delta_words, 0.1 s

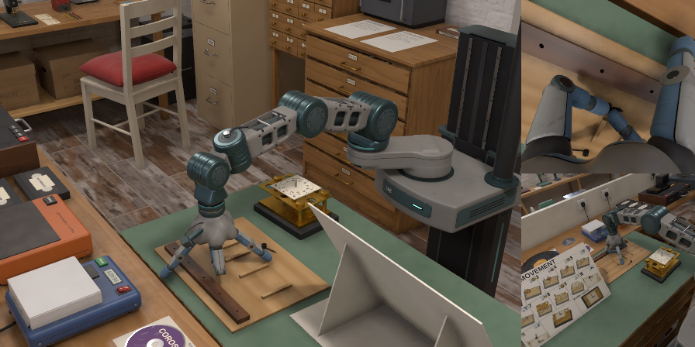R -110 902 1219, 3 100 0, -21 0 98, 4, tips 0 -11 127, 120 0 141, 0 12 127, -121 0 141. Base. Camera 1725, 0 47 88, 100 1 0

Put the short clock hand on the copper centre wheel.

R up 7 close 4t500501499i493500505m500497497r507500505 B500500500
